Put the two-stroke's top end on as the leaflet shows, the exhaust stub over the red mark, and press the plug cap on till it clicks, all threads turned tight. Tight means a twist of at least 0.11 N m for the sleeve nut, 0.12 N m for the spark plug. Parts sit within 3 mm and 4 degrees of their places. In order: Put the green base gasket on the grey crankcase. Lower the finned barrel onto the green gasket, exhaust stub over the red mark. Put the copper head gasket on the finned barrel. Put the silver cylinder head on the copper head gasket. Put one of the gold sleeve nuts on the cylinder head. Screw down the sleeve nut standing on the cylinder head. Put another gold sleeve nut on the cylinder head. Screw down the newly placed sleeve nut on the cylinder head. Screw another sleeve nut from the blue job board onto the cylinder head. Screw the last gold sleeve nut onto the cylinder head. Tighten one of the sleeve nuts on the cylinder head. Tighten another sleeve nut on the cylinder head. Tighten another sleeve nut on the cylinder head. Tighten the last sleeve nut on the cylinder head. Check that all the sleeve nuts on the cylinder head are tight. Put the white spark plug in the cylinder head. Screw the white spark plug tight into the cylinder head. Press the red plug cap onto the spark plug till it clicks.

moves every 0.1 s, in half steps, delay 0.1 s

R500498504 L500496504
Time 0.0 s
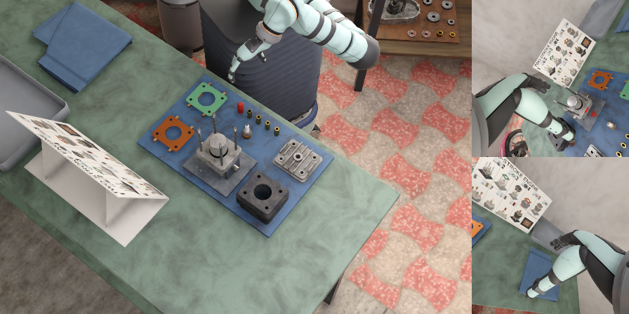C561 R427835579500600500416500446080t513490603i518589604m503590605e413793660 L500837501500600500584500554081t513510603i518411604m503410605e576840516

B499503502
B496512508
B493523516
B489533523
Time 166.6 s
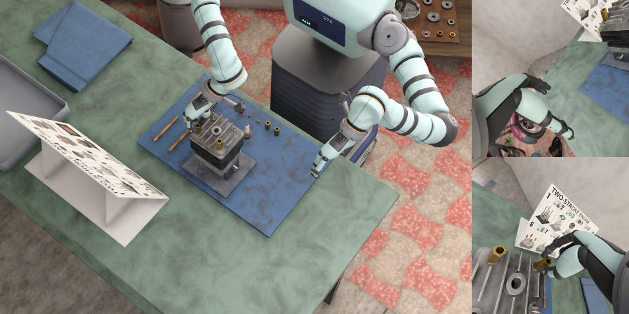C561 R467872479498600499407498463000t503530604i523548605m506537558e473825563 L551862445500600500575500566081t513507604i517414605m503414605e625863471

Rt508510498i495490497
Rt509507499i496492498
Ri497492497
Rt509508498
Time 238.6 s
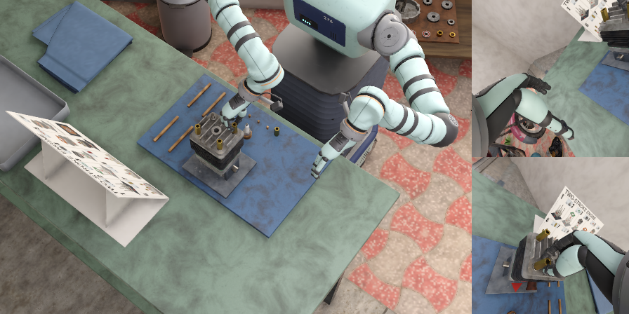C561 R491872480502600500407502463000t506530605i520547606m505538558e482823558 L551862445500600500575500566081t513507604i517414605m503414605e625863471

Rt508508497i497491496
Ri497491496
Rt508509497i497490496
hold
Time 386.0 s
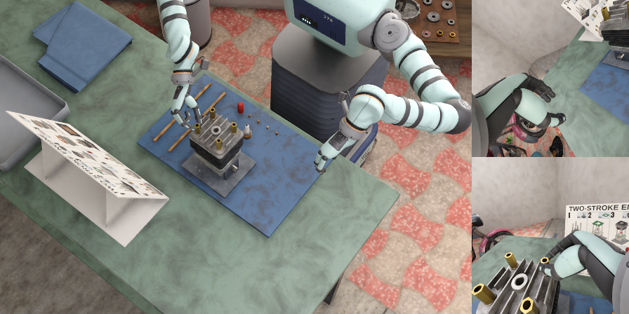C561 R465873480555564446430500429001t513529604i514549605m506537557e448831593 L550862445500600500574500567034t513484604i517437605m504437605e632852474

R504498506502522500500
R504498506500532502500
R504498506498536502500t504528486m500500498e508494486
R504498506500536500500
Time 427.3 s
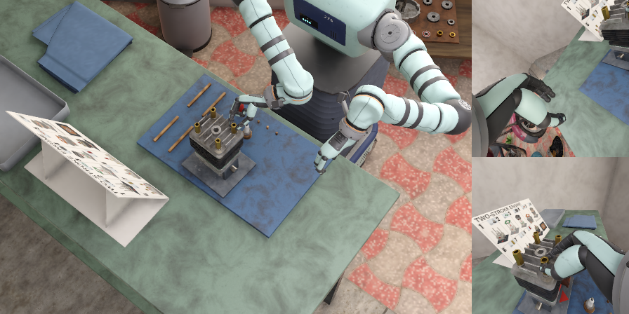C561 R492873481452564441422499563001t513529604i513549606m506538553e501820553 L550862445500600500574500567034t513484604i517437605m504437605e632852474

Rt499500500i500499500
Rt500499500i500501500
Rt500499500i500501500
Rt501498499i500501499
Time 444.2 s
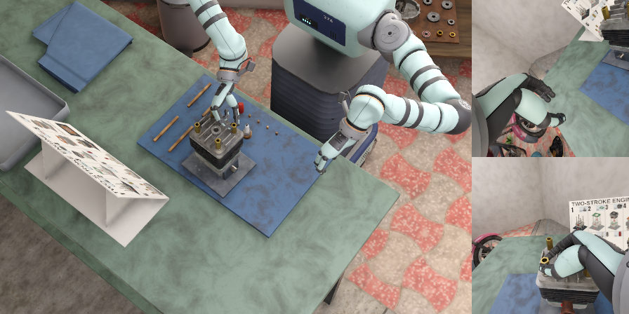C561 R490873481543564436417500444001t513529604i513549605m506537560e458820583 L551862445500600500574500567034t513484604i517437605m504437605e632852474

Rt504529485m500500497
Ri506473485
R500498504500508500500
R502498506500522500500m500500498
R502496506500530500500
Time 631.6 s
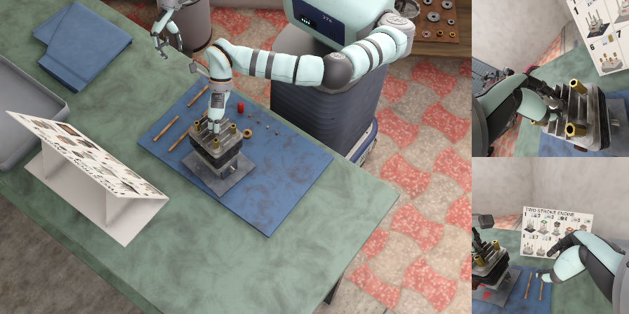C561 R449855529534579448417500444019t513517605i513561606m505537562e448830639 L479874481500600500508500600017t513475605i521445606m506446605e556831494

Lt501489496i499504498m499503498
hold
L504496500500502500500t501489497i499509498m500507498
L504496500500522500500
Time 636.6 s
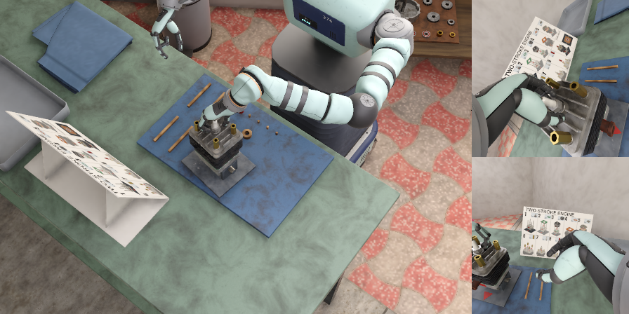C561 R449854529534579448417500444019t513517605i513561606m505537562e448830639 L479874481501600500594499533033t513483605i520438605m505438605e572849476

L502496500500394500500
L502498502500394500500
L502496502500400500500
L502494502500418500500
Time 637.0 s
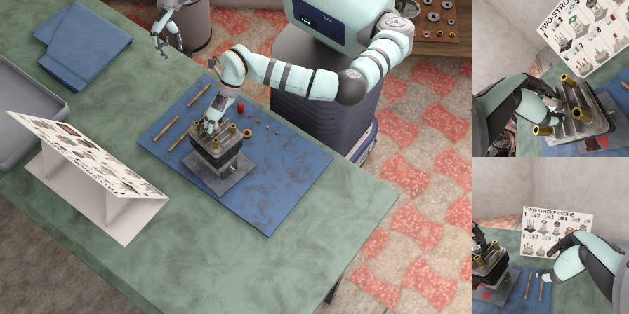C561 R449855529534579448417500444019t513517605i513561606m505537562e448830639 L479874481500600500533500595033t513483605i520438605m505438605e561833489

L502496502500444500500
L504498502500474500500
hold
L504498502500500500500
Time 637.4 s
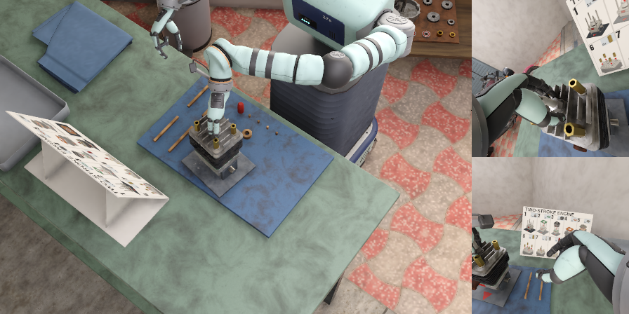C561 R449855529534579448417500444019t513517605i513561606m505537562e448830639 L479874481500600500508500600033t513483605i520438605m505438605e556830494

hold
hold
hold
hold
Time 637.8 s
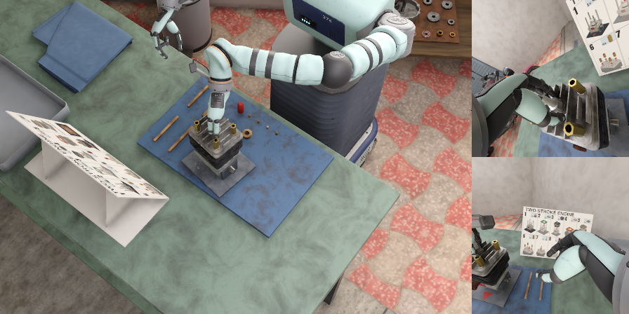C561 R449855529534579448417500444019t513517605i513561606m505537562e448830639 L478874481500600500508500600033t513483605i520438605m505438605e556830495

Lt500495500i500504500m500504501
Lt500489500i500510500m500509501
Lt500489500i500512500m500512500
Lt500495499i500502500m500502499
Lt501493497i499502498m500502497
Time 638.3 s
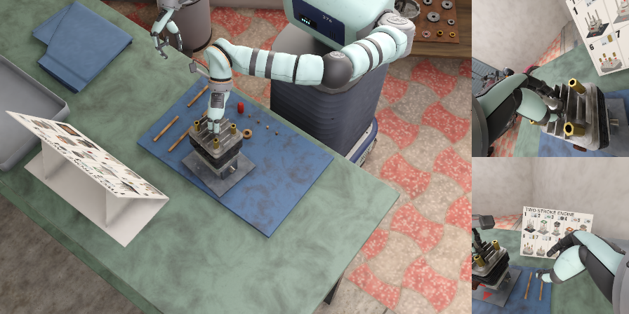C561 R449855529534579448417500444019t513517605i513561606m505537562e448830639 L479874481500600500508500600017t513475605i520445606m505446606e556830494

Lt501487495i499505497m500504497
L504496502500508500500i499507498m500506498
L504496500500532500500
L504496500500560500500t501493498i499506499m500504499
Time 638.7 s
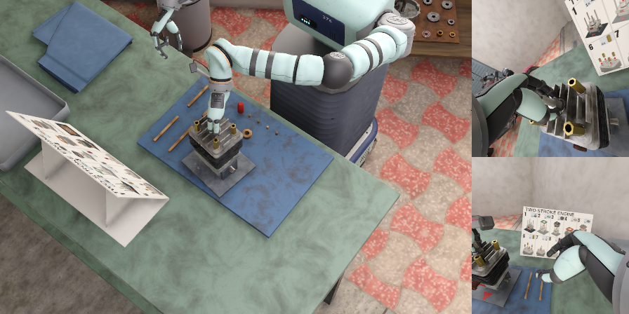C561 R449855529534579448417500444019t513517605i513561606m505537562e448830639 L479874481500600500510500599015t513472603i520444605m505445605e556831494

L504496502500584502500
L502496502500600502500
L502496502500606500500
L502496502500606500500
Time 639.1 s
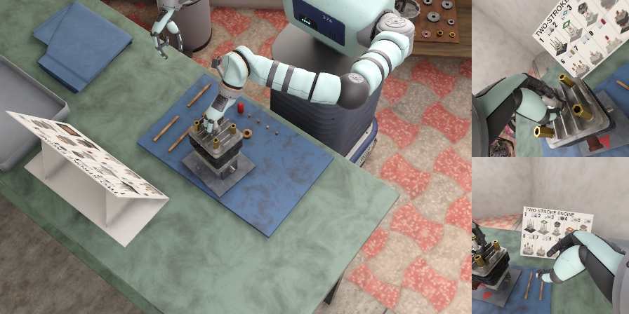C561 R449855529534579449417500444019t513517605i513561606m505537562e448830639 L479874481500600500572500569016t512473604i520445605m505445605e570842479

L502494502500606500500
L502494504500606500500t502490497i500506498m500505498
L502496504500606500500t502488496i500507498m500506498
L502496506500600500500t502487496
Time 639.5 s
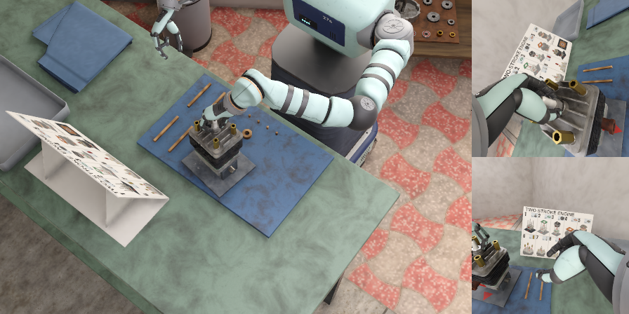C561 R449855529534579449417500444019t513517605i513561606m505537562e448830639 L479874480500600501600500495015t513473604i520445605m505446605e571854477

L502496508500582500500t500487496i499507498
L504496510498558500500
L504494510498530500500
Lt496487496m501502499
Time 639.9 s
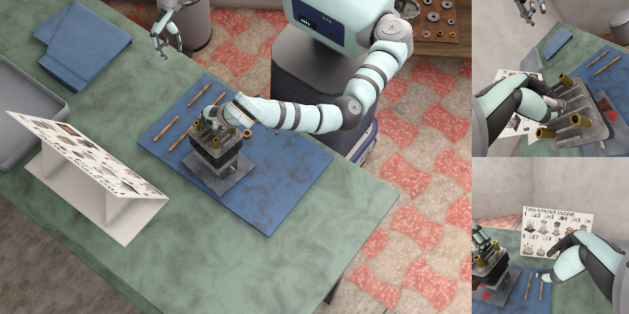C561 R449855529534579449417500444019t513517605i513561606m505537562e449830640 L478874480500600501585501447014t516473604i520445605m504448604e564856480

hold
Lt495487496
L504496504500500500500
Lt494487495
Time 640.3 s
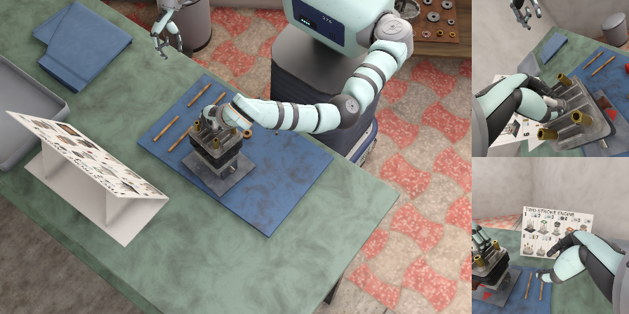C561 R449855529534579448417500444019t513517605i513561606m505537562e449830640 L478874480499600501583501444014t517473604i520445605m504448605e563856481

hold
hold
L504498502500500500500t493487496
hold
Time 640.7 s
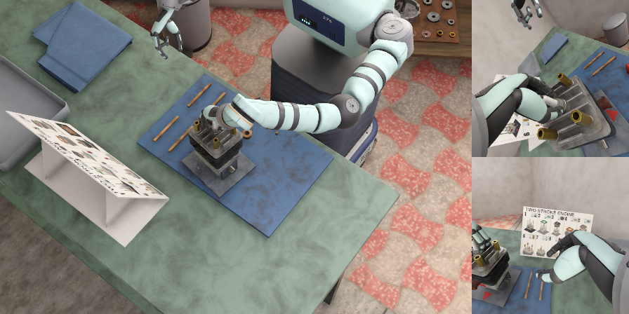C561 R449855529534579448417500444019t513517605i513561606m505537562e449830639 L478874480499600501583502445014t516473604i520444605m505448604e563856481

hold
hold
L504498502500500500500
hold
hold
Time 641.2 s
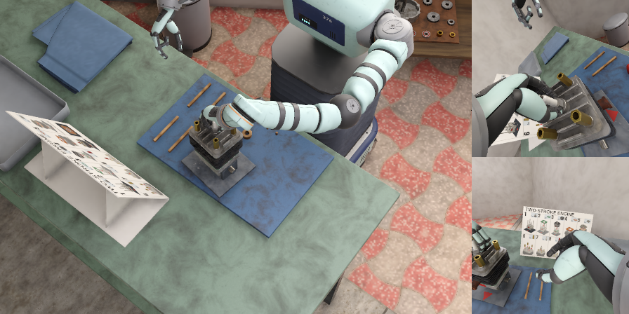C561 R449855529534579448417500444019t513517605i513561606m505537562e448830639 L478874480498600502584502446015t514473604i520444605m505447605e564856480

Lt494488495
Rt500501500i500499500 Lt495489496
Lt497495498i500503499m500501499
Lt501500500i500499500m500499500
Lt500501500i500499500
Lt500502500i500498500m500498500
L504496502t500502500i500498500m500497500
Lt500504500i500496500m500495500
Lt499508500i500495500m500491501
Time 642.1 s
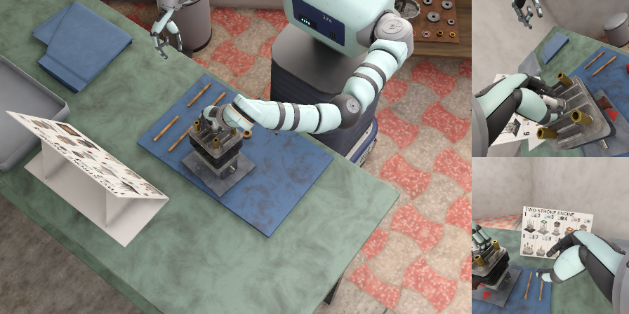C561 R449855529534579448417500444018t513518605i513561606m505537562e448830639 L478874480499600501584502445020t514476604i520441605m505445604e563856481

Li500497500m501493501
hold
Lm501499500
hold
hold
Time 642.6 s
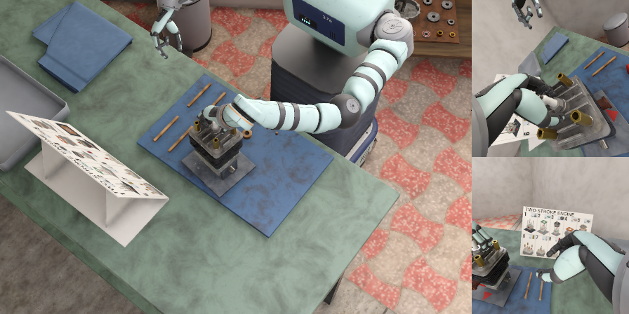C561 R449855529534579448417500444018t513518605i513561606m505537562e448830639 L478874480499600501584502445033t513483604i520437605m506437605e563856481

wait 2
L504484504498502498500
L504466510498504498500
L504448510
L504436506
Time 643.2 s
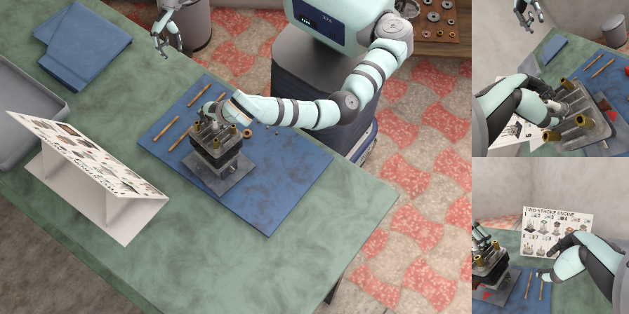C561 R449855529534579448417500444018t513518605i513561606m505537562e448830639 L478868481500600501583501444033t513483604i520437605m506437605e562851482

L510432498500498500500
L516432492500494500500
L536452480500484500500
L562482464500470500500
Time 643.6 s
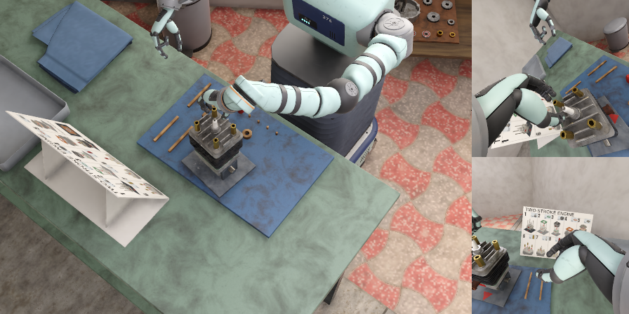C561 R449855529534579448417500444018t513518605i513561606m505537562e448830639 L481855480500600501585501447033t513483604i520437605m506437605e561844485

L576500454500464500500
L578506452500462500500
L576506454500462498500
L574506454500464498500
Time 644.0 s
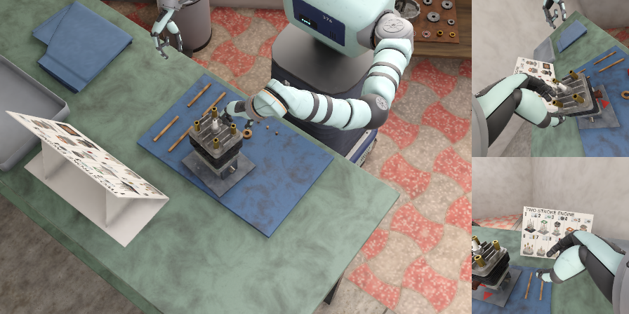C561 R449855529534579448417500444018t513518605i513561606m505537562e448830639 L498856468500600500597500476033t513483604i520437605m506437605e583847473

L574506454500464500500
L574506454500464500500
L574504454502464498500
L574506454502462498500
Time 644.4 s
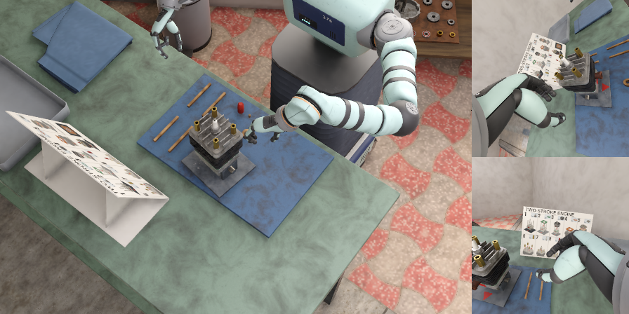C561 R449855529534579448417500444018t513518605i513561606m505537562e448830639 L513858459500600500600500500033t513483604i520437605m506437605e597848470

R508498492 L574506454500462500500
R516498478502502500500 L574504454498464498500
R530500456504502502500 L574506454500464498500
R544502436504504504500 L572506454500464500500
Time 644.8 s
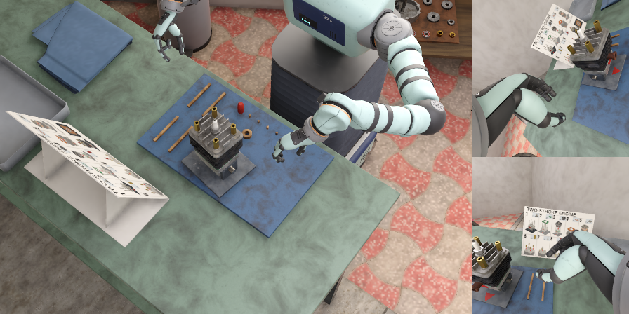C561 R452855524533580450416500445018t513518605i513561606m505537562e448827633 L531860447500600500595500533033t513483604i520437605m506437605e617847470

R552504422504504504500 L566504456500466500500
R556502414504504504500 L556502466500472498500
R558504414504506504500e521466388 L542502476500480498500
R556504416504506504500 L528500486500486500500
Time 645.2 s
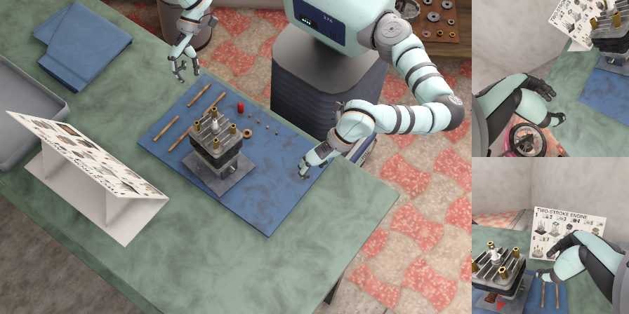C561 R464857505529583452414500448018t513518605i513561606m505537562e450820610 L543861439501600501585499552033t513483604i520437605m506437605e627846473

R554508418504504504500 L514498494
R550516424504504502500 L504496500
R538526436
R530534452 L500496504
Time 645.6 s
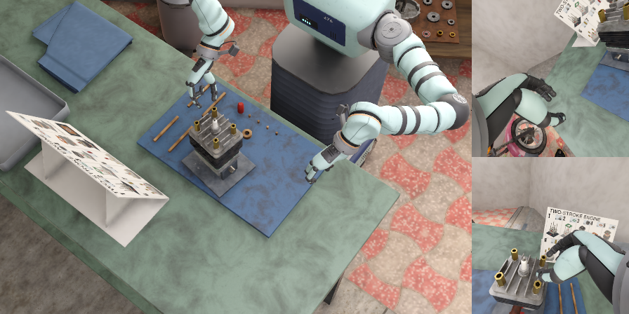C561 R474860489527585454413500451018t513518605i513561606m505537562e455818593 L545862438500600501584499555033t513483604i520437605m506437605e628846473

R520530468
R512520482
R506508494
R502502502500500500500
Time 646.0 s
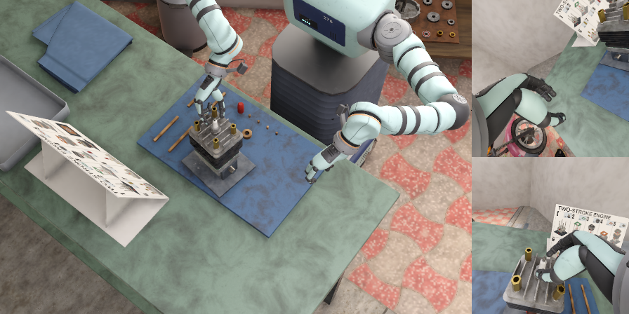C561 R478866482526585454413500451018t513518605i513561606m505537562e458820583 L545862438500600501584499555033t513483604i520437605m506437605e628846474

hold
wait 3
R498496504 L498496504
R496496506 L496496506
hold
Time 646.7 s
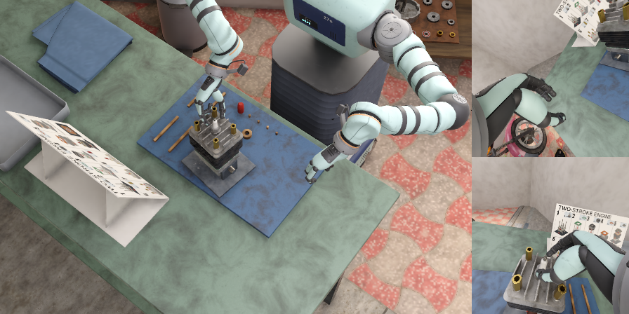C561 R478867482526585454413500451018t513518605i513561606m505537562e458820583 L545861438500600501584499555033t513483604i520437605m506437605e628846473

hold
hold
R502508500500504500500 L500496504500498500500
R504520496500506502500
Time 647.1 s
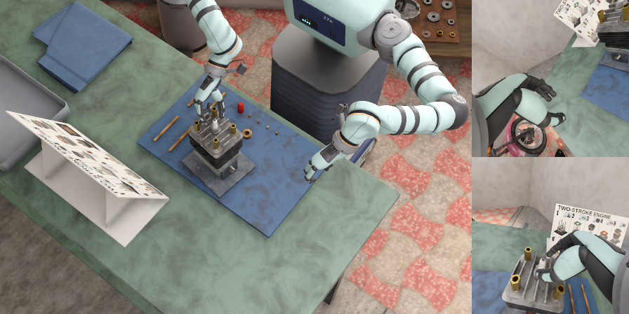C561 R478868482526585454412500452018t513518605i513561606m505537562e458821583 L545861438500600501583499555033t513483604i520437605m506437605e628846473

R502524498500504502500
R500522500500504500500
R500518502
R500514504
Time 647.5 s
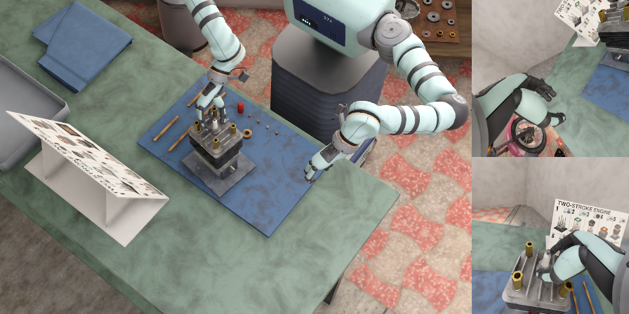C561 R478873481524585453411500454018t513518605i513561606m505537562e459822580 L545861438501600501583499555033t513483604i520437605m506437605e628846473

hold
hold
hold
Rt500505500i500494500
R500498502
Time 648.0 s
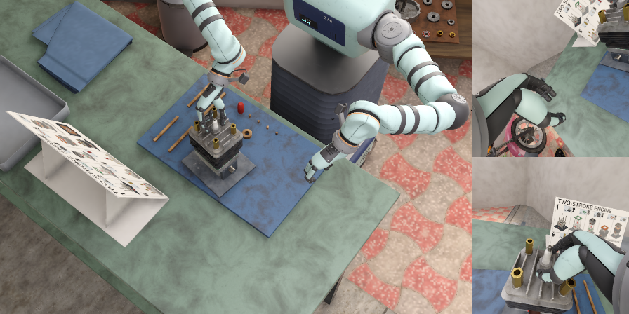C561 R478874481524585453411500454018t513518605i513561606m505537562e458823580 L545861438500600501583499555033t513483604i520437605m506437605e628846473

Rt500505500i500493500
Rt499505500i500493500
R500496504i500498500
Rt500501500i501496499
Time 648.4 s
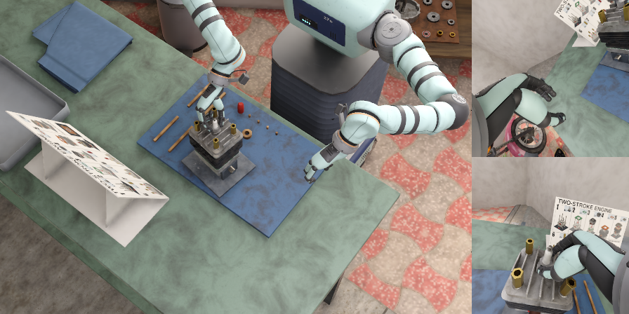C561 R478874481524585453411500454009t513524605i513554606m505537562e458823580 L545861438501600501583499555033t513483604i520437605m506437605e628846473

Rt501512496i502485495m500500499
Rt503523491i505474489m500500497
Rt504530486i507467483
Ri507468483m500500497
Rt504530486i507468483m500500497
hold
Rm500500497
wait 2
R500496504498516500500m500500498
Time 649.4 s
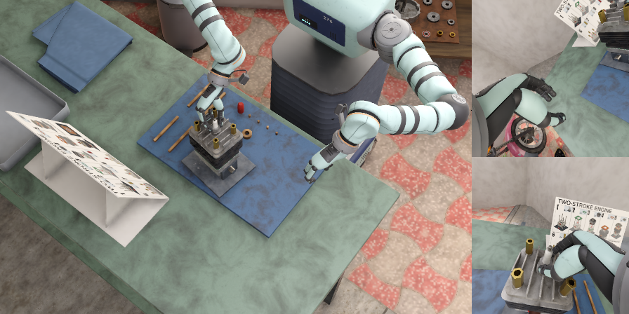C561 R478874481524585453411500454006t513526604i513553606m505537556e458823580 L545861438501600501583499555033t513483604i520437605m506437605e628846473

R502496506498530500500
R502496506500536500500
R502496506502538500500m500501498
R502496506500538500500
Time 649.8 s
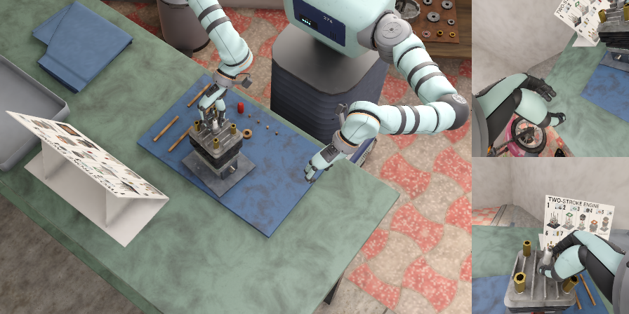C561 R478874481515585449404500471006t511526604i513552606m505537554e463821576 L545862438501600501583499555033t513483604i520437605m506437605e628846473

R502498506500534500500
R500498508500522500500
Rt511529487
hold
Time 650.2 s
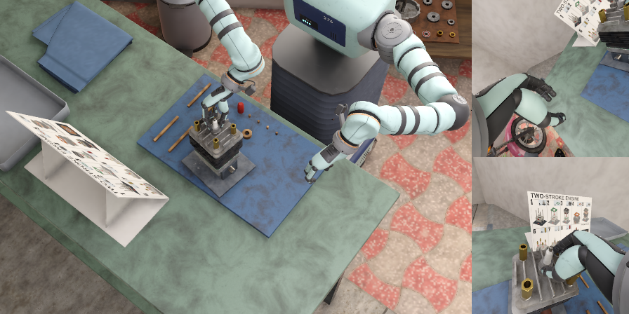C561 R479874481504585447400500493006t508527603i514553606m505538553e469818571 L545862438500600501583499555033t513483604i520437605m506437605e628846473

hold
R498498508500508502500
R498498508500516502500
Rt512529486
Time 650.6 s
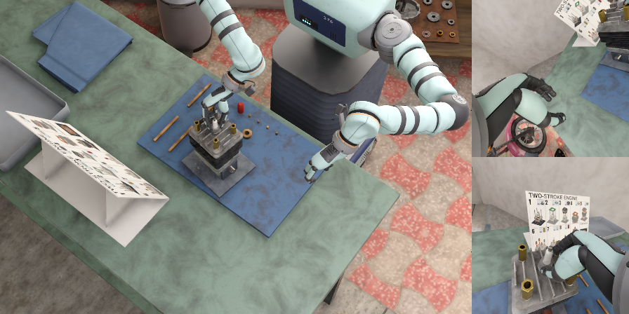C561 R479874481501585447400500497006t508527604i514553606m505538553e471818570 L545862438501600501583499555033t513483604i520437605m506437605e628846473

hold
hold
R498496506500500500500
Rt514529486
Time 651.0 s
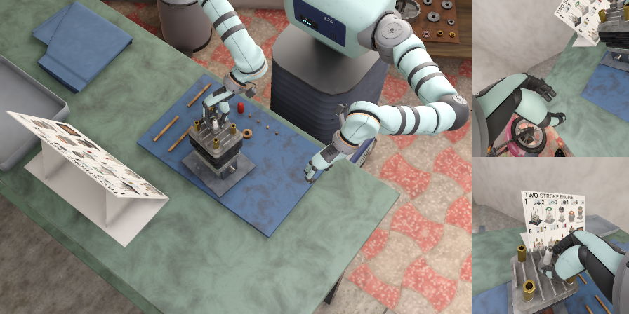C561 R479874481500585447400500499006t508527603i514553606m505538553e471818570 L545862438501600501583499555033t513483604i520437605m506437605e628846473

hold
hold
R500496504500500500500
hold
Rt515529486
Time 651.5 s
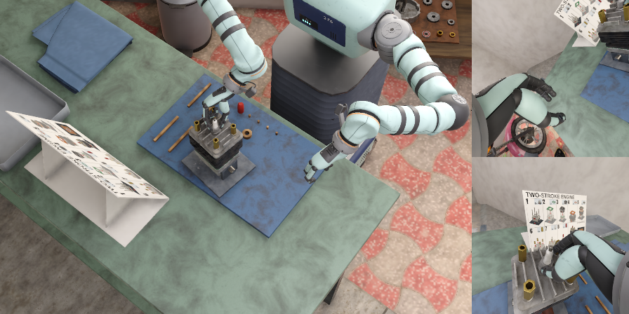C561 R479874481501585447400500498006t508527603i514553606m505538553e471818570 L545861438501600501583499555033t513483604i520437605m506437605e628846473

hold
R500496504500500500500
hold
Rt516529486
hold
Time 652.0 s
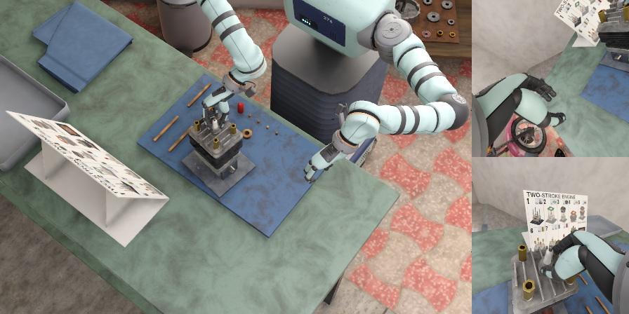C561 R479874481502585447400501497006t509527603i514553606m505538553e470818570 L545861438501600501583499555033t513483604i520437605m506437605e628846473

hold
Rt510517494i502480492
Rt501502500i500498500
Rt500499500i500501500
Rt501499500i501501500
R500498504t501498500i500501499
Rt501497500i500501499
Rt503492500i500507499m500499503
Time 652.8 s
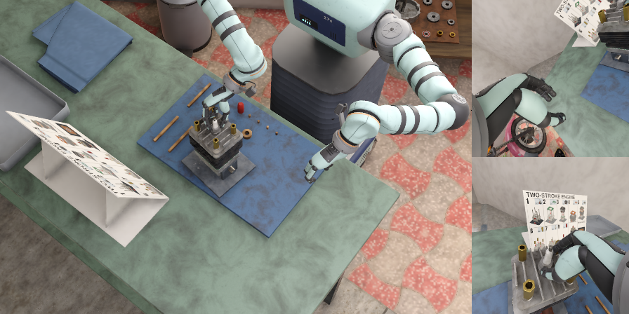C561 R479874481502585447400501498010t508525603i514556606m505538553e471818570 L545861438501600501583499555033t513483604i520437605m506437605e628846473

Rt504492501i499507499m500500505
Rt503496501i499504500m500500505
Rt502499501i499500500m500500505
Rm500499504
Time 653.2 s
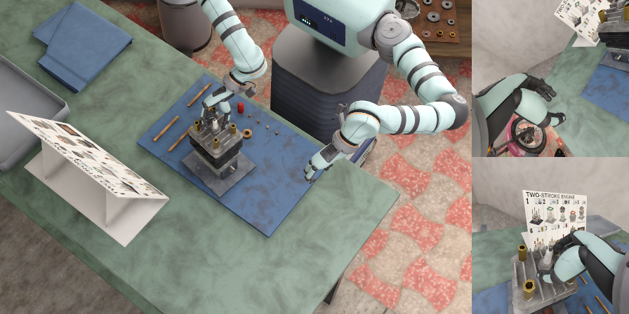C561 R479874481501585447400500498020t511517604i513563605m505538558e471818570 L545861438501600501583499555033t513483604i520437605m506437605e628846473

Ri500498500m500499504
hold
hold
R498482506500506502500t501498500i500502500
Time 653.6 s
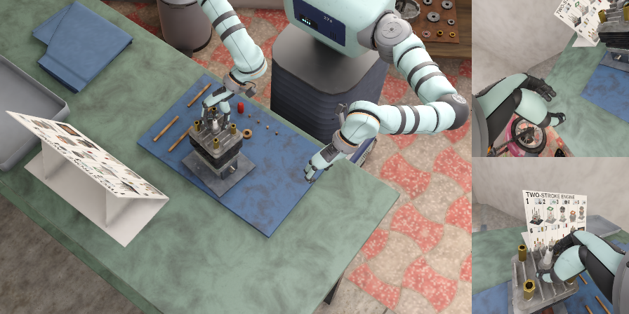C561 R479874481501585447400501498018t512518605i513561605m505537562e471818570 L545861438501600501583499555033t513483604i520437605m506437605e628846473

R496464508
R498448508
R500438508
R508436520502500500500
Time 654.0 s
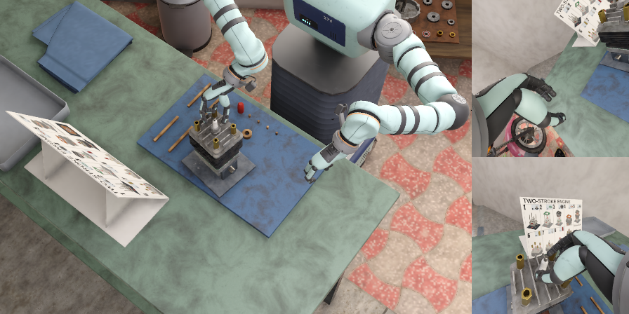C561 R478864482499585447400500501021t513516605i513563606m505537562e473813572 L545861438500600501583499555033t513483604i520437605m506437605e628846473

R518444536506498500500
R532466560510496502500
R542490584514494502500
R545500594516494502500
